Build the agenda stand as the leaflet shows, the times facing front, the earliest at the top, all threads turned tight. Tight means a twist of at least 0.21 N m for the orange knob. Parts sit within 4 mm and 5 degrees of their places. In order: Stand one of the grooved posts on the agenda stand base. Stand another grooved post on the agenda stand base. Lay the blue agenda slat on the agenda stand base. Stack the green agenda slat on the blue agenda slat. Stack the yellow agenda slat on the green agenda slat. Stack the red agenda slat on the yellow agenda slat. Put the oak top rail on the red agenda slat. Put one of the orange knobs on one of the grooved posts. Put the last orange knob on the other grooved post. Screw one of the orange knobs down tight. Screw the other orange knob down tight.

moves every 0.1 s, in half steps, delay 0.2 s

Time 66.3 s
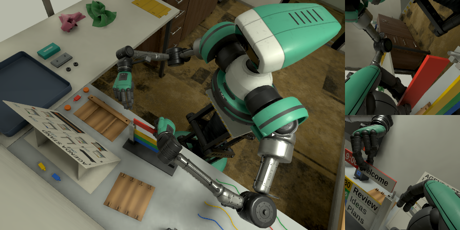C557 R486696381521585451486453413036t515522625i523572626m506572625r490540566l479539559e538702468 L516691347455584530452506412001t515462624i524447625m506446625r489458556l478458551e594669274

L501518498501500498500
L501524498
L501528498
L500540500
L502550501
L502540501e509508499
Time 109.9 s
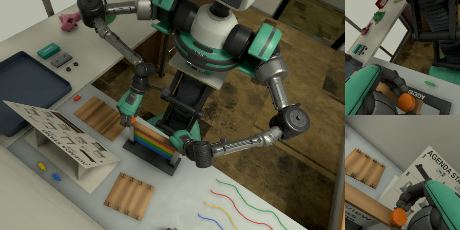C557 R489693360499600502459502409036t515521625i524572625m507572625r490541559l478540554e443633446 L540692333501600500547499412033t515477624i524428625m506429625r489457556l478458551e626639337

R498498499499410497500r500500502l500500502 L501500498501408503500i500499500l500501503
R498498499498412499500r500500502 L500500500500412500500m501500500r500500504
R499498497498414499500r500500502 L502500501500414500500r500500502l501500502
R499500497501412498500r500500502l501500501e504502465 L501498503500412500500r500500502l501500502
R499500497501410498500 L499498502499410502500
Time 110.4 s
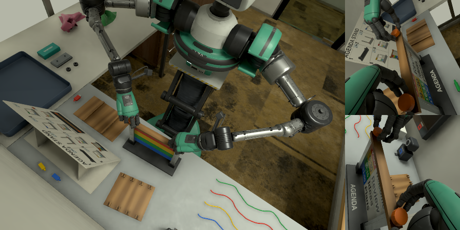C557 R489692360499600501542502409035t515522624i524572625m507572625r490541564l478540558e442630456 L541692333501600501598500478035t515478624i524428625m506428625r490459564l478461557e645636343

R501500498500406500500e510510444 L500500500499408502500l500500502
R503498499500400500500l500499501 L500500500500400500500
R503498499500394500500 L498498499500394500500
R500502500500388500500e532510405 L498500499500386500500l501500500
R500500500500382500500 L499500497500382500500
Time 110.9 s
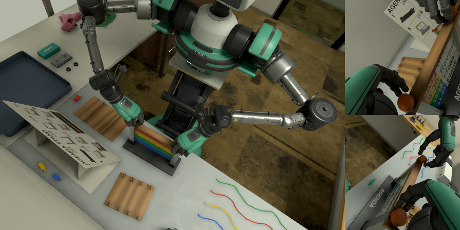C557 R489692360499600501594501467035t515522624i524572625m507571625r490540566l479539559e444632443 L541692333500600501584499554035t515478624i524428625m507428625r490459566l478461559e647635345

R500500500502380501500e551496398 L498500499498378499500
R501500498502380501500 L498498499499378497500
R500498500501412503500 L501500503499412497500e410512487
R500500500501458503500 L501500503499458497500
R499498502499490502500
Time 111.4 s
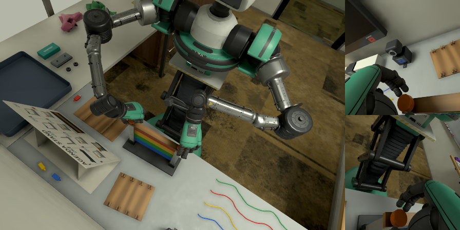C557 R489692360501600501578499563035t515522624i524572625m507571625r490540566l479539560e455634420 L541692333498600501498499600035t515478624i524428625m507428625r490459566l479461559e624642337

L501500503501498498500
hold
Rt500503500i500497500m500496500 Lt500497500i500504500m500504500
Rt500504500i500496500m500495500 Lt500495500i500505500m500505500
Ri500496500 Li500505500m500505500
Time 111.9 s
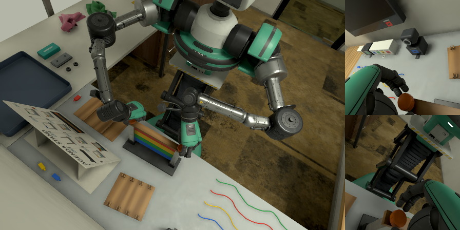C557 R490692360500600501565499576035t515522624i524572625m507571625r490540566l479539560e457633417 L541692333499600500479500598035t515478624i524428625m507428625r490459566l479461559e619642337

Rt500503500i500496500m500495500 Lt500496500i500505500m500505500
Rt500503500i500496500m500495500 Lt500501500i500505500m500502500
Rt500499500i500495500m500498500 Li500503500m499500500
Rt500501500i499500500 Lt500494499i499502499m499502499
Rt501508498i499498499m500497498r500500499l500500499 Lt501486497i499504499m500505498r500500497l500500498
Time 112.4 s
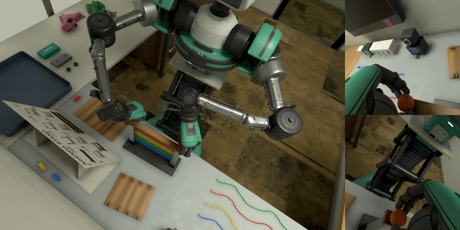C557 R489692360500600501565499576025t515525624i524566625m507565626r490540566l479539560e457633417 L541692333499600500480500598025t515474625i524434626m507434626r490459566l479461559e619642337

Rt501514497i499496499m499495498r500500497l501500497 Lt501489498i499503499l501500497
Ri499495499 Lr500500497
R500500500500512500500i499494499m500494498r500500497l501501497 L500498500500514500500t501491497i499505498r500500497l501499497
R500500500500554500500r500500497l501501497 L500500500500554500500t501489497i499506498m499506498
R499500502500594500500e456502564 L502500501500594500500r500500497l500500498
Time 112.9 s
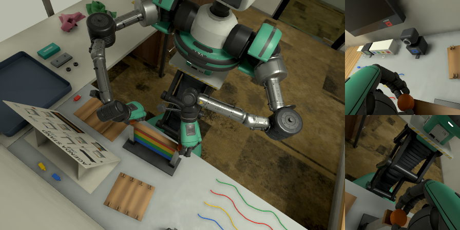C557 R489692360500600501565499576023t515527624i524565625m506565625r490540564l479539557e457633417 L541692333499600500480500598023t515473624i524434626m507434625r490460563l479461557e619642337

R499500502500616500500t501512497i499494498m499493498r500500497l500500498 L504498502500614500500t500487497m500506498r500499497l500500498e614470523
R499500502500620500500t502514497i499493498m499492498r500500497l500500498 L502498501500620500500t500486496i499507498m500507498l500500498
R499500502498620499500t502516496i499492498m499491497l500500498 L500500500500620500500t500484496i499508498r500499497l500499498
R497500501498616499500r499501497l500501498e465488600 L502500501502618501500m500507497l500499498e570476531
R497500501498606499500m500492497 L502500501502608501500r500499498
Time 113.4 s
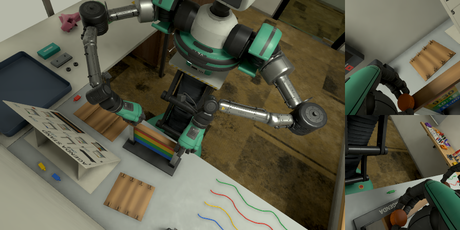C557 R489692360499600502600501502023t514527624i524565625m506564625r491540559l479540553e448633432 L541692333501600501560499580022t516472624i524435625m506435625r490459559l479460553e638637341

R500500500498598499500l500501499 L501500498501598503500l500499499
R500500500498592499500 L499498497501590503500
R499500502500588500500r500501499l500501499 L499498497501586503500
R499500502500586500500 L498498499501586503500
R501500503500586500500 L498498499500588500500e458508481
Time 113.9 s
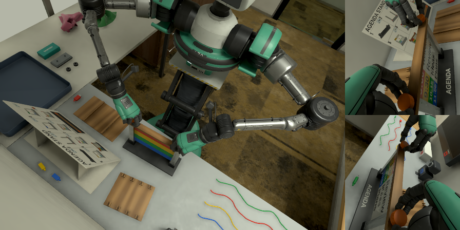C557 R489692360500600501565501424022t514527624i524564625m506564625r490541557l479541552e442630452 L541692333501600501600499505022t516472624i524435625m506435625r490458556l478458551e648633345

R502500501500590500500 L500498500500590500500
R502500501500594500500 L500498500500594500500
R500500500499604502500 L499500502500604500500t499485496r500499499
R500500500499614502500 L497500501500614500500e400506474
R500500500500620500500e524510400 L497500501500620500500
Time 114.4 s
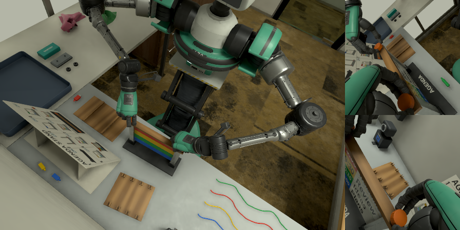C557 R489692360500600501493501400022t514527624i524564625m506564625r490542556l478542551e442629454 L541692333500600500574500433022t516472624i524435625m506435625r490458556l478458551e637636340

R500500500500622500500 L498498499500620500500e391486486
R500500500502620501500 L500498500498620499500
R502500501502606501500e547512401 L500500500499606497500
R503500503504564502500 L499498502499564497500
R503500503503526503500
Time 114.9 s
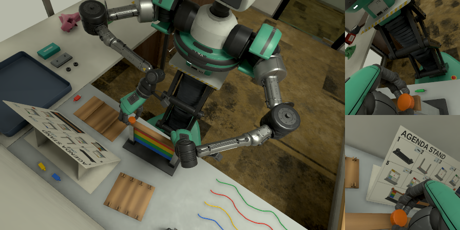C557 R489693360501600500411501454022t514527624i524564625m506564625r490542556l478542551e448632432 L541692333499600501481500402022t516472624i524435625m506435625r490457556l478458551e612636336

hold
hold
hold
hold
R500500500501494498500t502511497i499495498m500495498r500501500 L500498500500496500500t499490498i499505499m500505499
R500500500501488498500t500503500i500499500m500499500r500501500 L500498500500488500500t500498500i500501500m500501500
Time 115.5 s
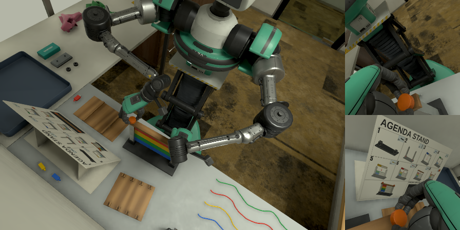C557 R489692360499600501404499472022t514527624i524564625m506564625r490542556l478542551e452633424 L541692333500600500464500407022t516472624i524435625m506435625r490457556l478458551e605635336

R499500502500482500500t500499500i500501500m500501500r500499500 L502500501500482500500t500501500i500499500m500499500
R501500503500476500500t499499500i500501500m500502500r500499500e487488521 L502500501500476500500t500501500i500499500
R500500500500462500500t499498500i500502500m500502500 L500500500500462500500t501501500i500498500m500498500
R500498500500444500500t500498500i500502500m500503500 L500500500500444500500t501502500i500497500m500498500e544498499
R497500501500418500500t500496500i500506500m500506500r500499502l500499501 L502500501500418500500t501504500i500495500m500495500r500501502l500501501
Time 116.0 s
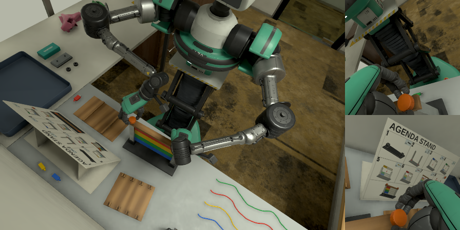C557 R489693360500600501409500458026t515525624i524566625m506566625r490541556l478542551e451632427 L541692333500600500478500403026t515474625i524433626m506433625r490457556l478458551e607636336

R499498502500396500500t500498500i500504500m500505500l501497503 L503500499500396500500t500504500m500496500r500503503l500500503
R499498502500382500500r500499506l500498505e469488606 L502500501499382502500r500502506l500501503e609498514
R499498502500380500500 L502498501499380502500r500501504l501502506
R500498500499390497500t501500500l500500502e488482571 L502496501499390502500
R498500499499402497500r500500502l501500502 L502498501501402503500r500500502l500500503
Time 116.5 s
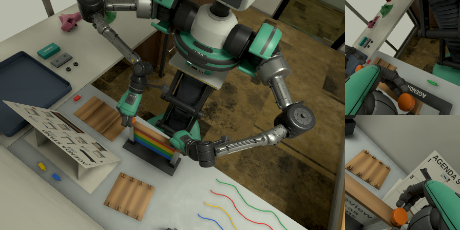C557 R489693360499600502469502405035t514522624i524571626m506572625r490540561l478539555e443629445 L541692333501600500556499417035t516478625i524428626m506428625r490460560l478459554e626636337

R497498497499412497500r500500502 L500500500501410503500r500500502l500500502
R497498497499416497500r500500502 L500500500499414502500r500500502e552478521
R499498497499416497500r500500502l500500502 L500500500500416500500r500500502
R500500500500414500500r500500502e503504471 L500498500500416500500r500500502l501500501
R500500500500412500500l500500502 L499498502502414501500r500500502e516502509
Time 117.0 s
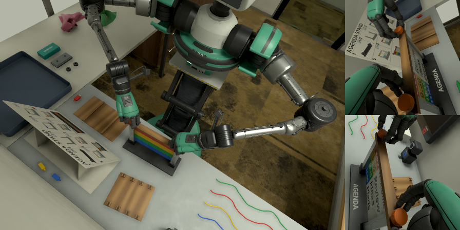C557 R489693360500600501548501412035t515522624i524571626m506572625r490540564l479539557e442626455 L541692333500600500599500485036t516479625i524428626m506428625r490459564l478461559e644633343

R501498498500410500500 L499498502499412502500
R503500499501404498500 L502502501500404500500
R503500499500396500500e522514420 L501500498500396500500
R500500500500390500500 L499500497500388500500
R498498499500384500500 L498500499498382499500e407514464
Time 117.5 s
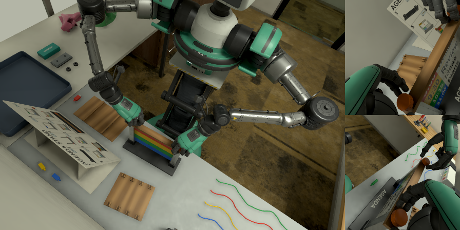C557 R489693360500600501596501473035t515522624i524571626m506572625r490540566l479539559e444630444 L541692333500600501581499559036t516479625i524428626m506428625r490460566l479461560e647632344

R500500500500380500500e548502403 L498500499498378499500
R501500498500378500500 L498498499499378497500
R501500498501404503500 L500498500499404497500
R500500500501448503500 L501500503499448497500
hold
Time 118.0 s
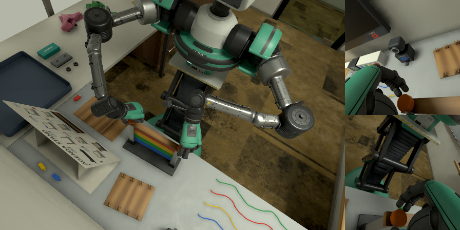C557 R489692360501600500574499567035t515522624i524571626m506572625r490540566l479539559e454631421 L541692333498600501493499600036t516479625i524428626m506428625r490460566l479461560e625637337

L501498503
L499498502501500498500
hold
hold
Rt500503500i500497500m500497500 Lt499496500i500504500m500503500
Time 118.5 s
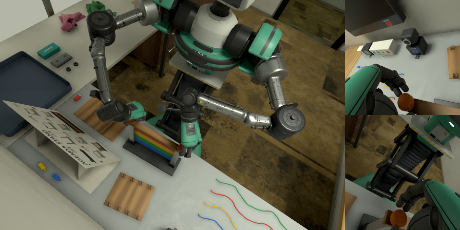C557 R489692360500600501565499576035t515522624i524571626m506572625r490540566l479539559e457631417 L541692333499600500479500598036t516479625i524428626m506428625r490460566l479461560e618639336

Rt500505500i500494500m500495500 Lt499494500i500506500m500505500
Rm500495500 Lm500505500
Rt500504500i500494500m500495500 Lt500494500i499506500m500505500
Rt500499500i500494500m500495500 Lt500495500i499506500m500505500
Ri499499500m500494500 Lt500498499i500502499m500501499
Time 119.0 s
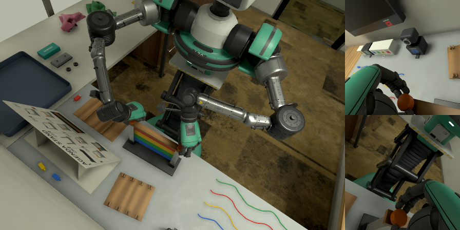C557 R489692360500600501565500576026t515526624i524566626m506567625r490540566l479539559e457631416 L541692333499600500480500598026t515474625i524433626m506433626r490460566l479461560e618639336

Rt500505499i499497499m500499499 Lt501491497i499503498m500503498r500500499l500500499
Rt501514497i499496498m500498498r500500498l500500498 L502500501t502484495i499506498m500506497r500500497l500500497
Rt501519495i499493498m500496497r500500497l501500497 Lt502481495i499509498m500508497
Rt501514497i499494498m500495498 Lt502483495r500500497l501500497
R502498501500508500500i499493498m500494498r500500497l501501497 L500498500500508500500t501484495m500509497r500500497l501499498
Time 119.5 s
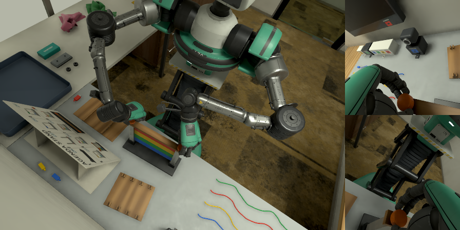C557 R489692360500600501565500576023t515527624i524564626m506565625r490540565l479539558e457631416 L541692333499600500480499598023t515472624i524434625m506434625r490460564l479461558e618639336

R502498501500546500500i499492498r500500497e480496527 L500498500500546500500i498509497l501499498e542482502
R500500500500588500500l500500498 L500498500500588500500r500500497l500500498
R497498501500612500500t502514497m499493498r500500497l500500498e450498581 L502498501500612500500
R499498502500618500500t503516495i498492497m499492497l500500498 L502498501500618500500t501483495m499507497r500499497l500500498
R499498502498620499500t503518495i498491497r500501497l500501498e456490603 L502498501500620500500e600480535
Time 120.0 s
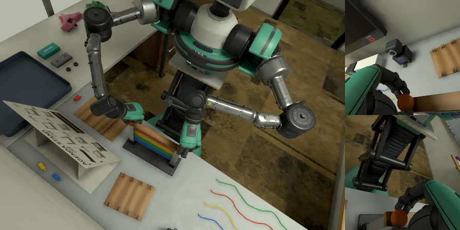C557 R489693360500600501589500546022t514527624i524564625m506565625r490540561l479540555e454631422 L541692333500600501519499598022t515472624i524435625m507435625r491460560l479460554e626636337

R499498502498620499500l500501498 L502498501502618501500
R499498502498608499500t503517495 L503498499501608503500r499499498l500499498e547476523
R500498500498596499500r499501499l500501499 L501498498501598503500
R500498500498590499500e490474556 L499498497501590503500
R500498500498586499500 L499498497501586503500
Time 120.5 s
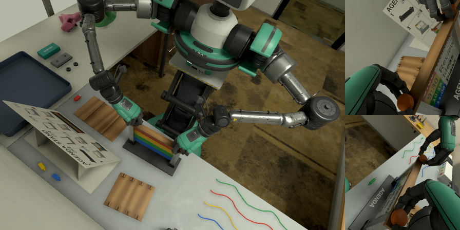C557 R489693360499600502587501451022t515527624i524564625m506565625r491541557l479541552e444629445 L541692333501600501592499539022t515472624i524435625m506435625r490458557l479459552e647631344

R499498502498582499500t502517495r500501499 L499498497501582503500
R501498503500582500500 L498498499501582503500
R502500501500586500500 L498498499500586500500
R501498498500588500500 L500498500500588500500
R500498500500596500500 L500498500500596500500e428510475
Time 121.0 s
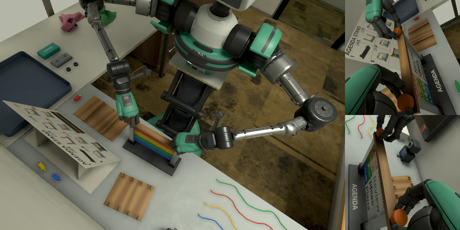C557 R489693360500600502532502405022t515528624i524564625m506565625r490542556l478542551e442624454 L541692333500600501594500467022t515472624i524435625m506435625r490458556l478459551e644632343

R500498500500606500500 L498498499500604500500
R501498498497614501500 L497498501500614500500t499483495r500499500l500499500
R501498498499618502500e528506395 L497498501500618500500e392498484
R501498498499620502500 L499498502498618499500e392484490
R500498500502620501500 L500498500498618499500
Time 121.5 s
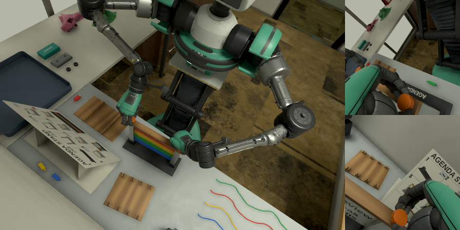C557 R489693360501600501447501415022t515528624i524564625m506565625r490542556l478542551e444625444 L541692333500600501534501406022t515472624i524435625m506435625r490458556l478458551e625636337

R501498503502592501500 L500498500499590497500
R501498503502546501500 L500498500499546497500
hold
L501498503498502499500
hold
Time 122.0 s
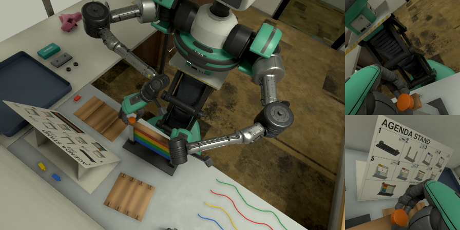C557 R489693360500600500404500472022t515528624i524564625m506565625r490542556l478542551e452629424 L540692332500600501464501407022t514472624i524435625m506435625r490457556l478458551e605634336

hold
hold
L502496501
R501496503500502500500
hold
hold
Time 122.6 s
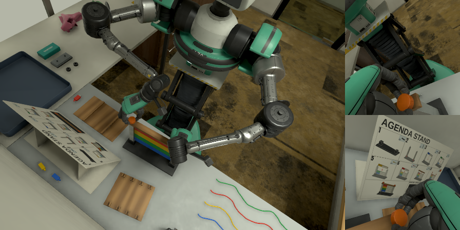C557 R489693360500600501404500471022t515528624i524564625m506565625r490542556l478542551e452629424 L540692332500600501464501407022t514472624i524435625m506435625r490457556l478458551e605634336

R500496500500498500500t501516496r500501499 Lt501484496i499508498m500507498
R500496500500494500500t501508498i499496499m500496499 L500496500500494500500t500492498i500504499m500503499
R499496502500488500500t500499500i500501500m500501500r500499500 L500496500500488500500t500501500i500499500m500500499
R501498503500482500500r500499500 L501498503500482500500m500499500e512494498
R501498503500476500500t500499500i500501500m500502500 L501498503500476500500t500501500i499498500m500499500
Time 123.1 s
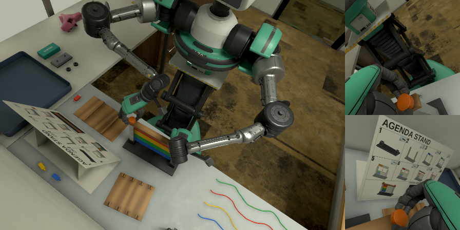C557 R489693360500600501405500470023t515527624i524565625m506565625r490543556l478542551e452628424 L541692332500600501466501406023t514472624i524435625m506434625r490457556l478458551e605634336

R502498501500462500500t500498500i500502500m500502500e483486530 L502498501500462500500t500502500i500498500m500498500
R499498502500446500500t500497500i500503500m500503500 L500498500500446500500t500503500i500497500m500497500
R499500502500418500500t500496500i500506500m500505500r500500503l500500502 L502500501500418500500t501505500i500496500m500496500r500502503l500500502e569504500
R499500502500394500500i500504500r500499504l500499503 L502500501499394502500t501503500r500502506l501502505
R499500502500382500500t500499500r500499507e471492607 L502498501499382502500r500502506l500501503e613492514
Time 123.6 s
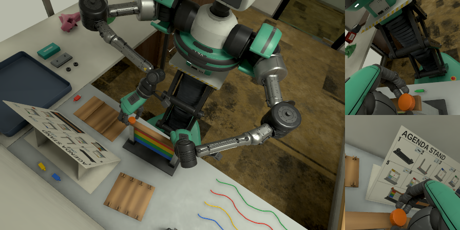C557 R489692360500600501420501440030t515524624i524568626m506569625r490542556l478542551e449626430 L541692332501600500499500400030t514476624i524431625m506430625r490457556l478458551e611634335

R501498503500382500500m501501500l501498505 L502498501499382502500m501500500r500500503l501502505
R500498500499394497500r500499504l500499503e489486569 L502498501499394502500r500500502e561494514
R498500499499406497500r500500502l500500503 L502500501501406503500r500500502
R496498498499416497500r500500502l500500502 L500500500501414503500r500500502l500500502e562484523
R498500499499418497500 L502500501499418502500r500500502
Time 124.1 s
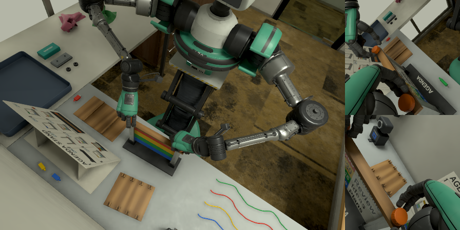C557 R489692360499600502504502400035t515522624i524572626m506572625r490540564l478540557e442624452 L541692333501600500581499442035t515478624i524428625m506428625r490460563l479461558e635633339

R499498497498420499500 L502500501500420500500r500500502l500500501
R499498497500418500500l501500501 L501498503500420500500
R501500498500416500500e503538467 L499500502500416500500
R502500501501414498500 L499500502500414500500
R500502500501410498500 L500500500500410500500
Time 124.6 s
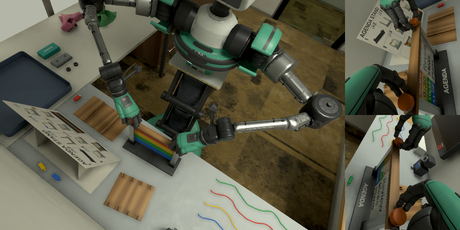C557 R489692360499600501569501427035t515522624i524572626m507572625r490540566l479540559e442625452 L541692333500600501600500509035t515478624i524428625m507429625r490460566l479461559e647629344

R501498498500404500500l500499500 L499498497499404502500
R503500499500396500500 L499498497499396502500
R500500500500390500500e535506409 L498500499500388500500
R500500500500384500500 L498500499500382500500
R500500500499380502500e553488403 L498498499499378497500e379512468
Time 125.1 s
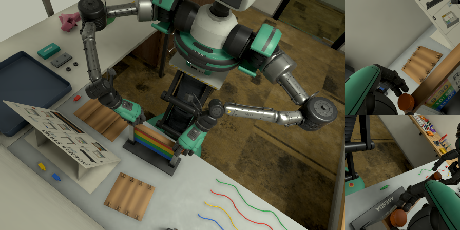C557 R489692360500600501600500502035t515522624i524572626m507572625r490540566l479539559e446632437 L541692333499600501560500580035t515478624i524428625m507429625r490460566l479461559e643630342

R500502500501386503500 L500502500499386497500
R498498499501424503500 L499498502499424497500
R500498500
hold
hold
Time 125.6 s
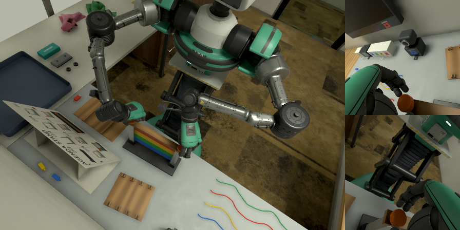C557 R489692360501600501565499576035t515522624i524572626m507572625r490540566l479539559e457632417 L541692333498600500480499598035t515478624i524428625m507429625r490460566l479461559e619634336

R500500500499500502500
hold
hold
L500502500
L500502500
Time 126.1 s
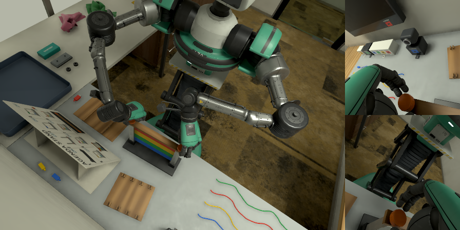C557 R489692360500600501565499576035t515522624i524572626m507572625r490540566l479539559e458632416 L541692333499600500480499598035t515478624i524428625m507429625r490460566l479461559e618634336

hold
hold
Rt500505500i500494500m500495500 Lt500495500i500505500m500505500
hold
Rt500505500i500494500m500495500 Lt500495500i500505500m500505500
Rt500505500i500494500m500495500 Lt500496500i500505500m500505500
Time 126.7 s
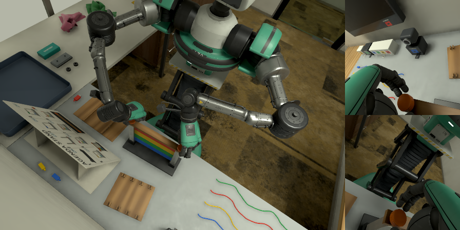C557 R489692360500600501565500576033t515523624i524570626m507571625r490540566l479539559e457632416 L541692333499600500480499598033t515477624i524429625m507430625r490460566l479461559e618634336

Rt500499500i499499500m500495500 Lt500501500i500505500m499500500
Rm500497500 Lt501497499i500502499m500501499
Rt500508498i499495499m500498499 Lt501490497i499503498m500504498r500500499l500500499
Rt501516496i499492498m499496498r500500497l500501498 Lt502485496i499504498m500506498r500500497l501500497
Rt501513497i500494498m500497498l501500497 Lt501489498m500505499
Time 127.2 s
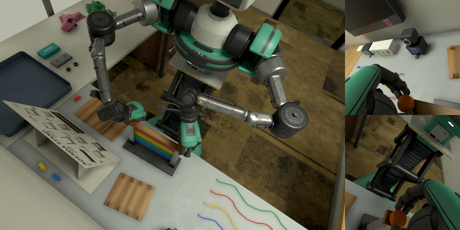C557 R489692360500600501565500576026t515524625i523565626m507564626r490540566l479539559e457632416 L541692333499600500480499598025t515474624i524435625m506434625r490460566l479461559e618634336

Rt501513497i499493498m500495498r500500497l501500497 Lt501489498i499506499r500500497
R500500500500524500500t501513497r500500497l501501498e489494515 L502498501500524500500m500506498r500500497l501500498
R500500500500568500500i499492498r500500497l500500498 L502500501500568500500l500500498e564478507
R499498502500604500500t502514497m499494498r500500497l500500498 L503500499500602500500r500500497l500500498
R499498502498618499500t503515496r500500497l500500498e447500593 L502500501500616500500t500488497l500500498
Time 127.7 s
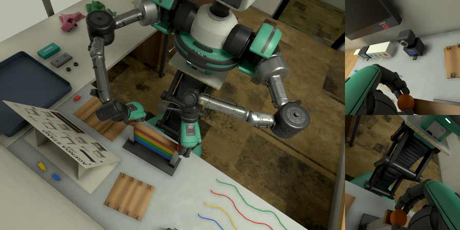C557 R489692360500600501573500569023t514527624i524564626m507565625r490540562l479540556e457631417 L541692333500600501491499600023t516472624i524435625m506435625r490460561l479461556e619634336

R499500502498620499500t503517495i498491497m499493497l500501498 L502500501500620500500t500486496i499507498r500499497l500499498
R499500502498620499500t503518495i498490497m500492497r500501498l500501498e460488603 L502500501500620500500t500484496i499508498m499507498l500499498e591488535
R499498502499612497500l500501498 L500500500502614501500t500484495m499507497l500499498e562480528
R499498502498600499500t503517495r499501498 L501500498501600503500r499499499
R500500500498590499500l500501499 L501500498501590503500l500499499
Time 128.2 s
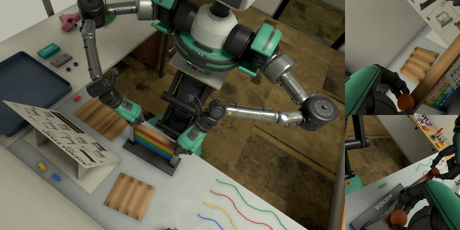C557 R489693360499600501597501475022t515528624i524564625m506565625r491541558l479540552e445630438 L541692333501600501579499561022t516472624i524435625m506435625r490459558l479460553e643630342

R500500500498586499500 L501500498501584503500
R499500502500582500500r500502499 L499500497502582501500t499485496r500499499
R501500503500582500500 L499500497500582500500e469504485
R502500501500584500500 L498500499500584500500
R502500501500586500500 L498498499499588502500e451508478
